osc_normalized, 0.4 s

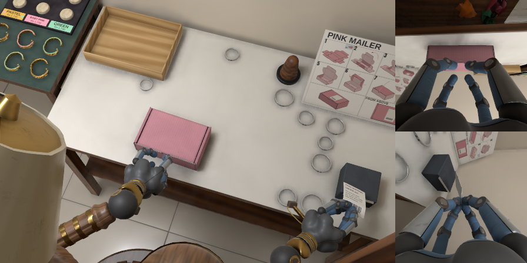R 497 -603 975, 77 -56 -31, -24 -70 67, 2, tips 0 -9 179, 11 1 179, 0 13 179, -11 2 179. L 494 8 908, 73 -4 -68, -44 73 -52, 34, tips 0 26 179, 27 0 179, 0 -27 179, -26 0 179. Base. Camera 50 -285 2301, 39 13 -91, 30 -96 -1

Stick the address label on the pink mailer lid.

[-0.001, -0.010, -0.006, 0.000, 0.000, 0.000, 1.00, 0.000, 0.000, 0.000, 0.000, 0.000, 0.000, 0.006, -0.004, -0.001, 0.000, 0.000, 0.000, -0.001, -0.009, 0.001, 0.005, 0.000, 0.000, 0.65, 0.000, 0.000, 0.000, 0.000, 0.000, 0.000, 0.000, 0.000, 0.000, 0.000, 0.000, 0.000, 0.000, 0.058, 0.000]
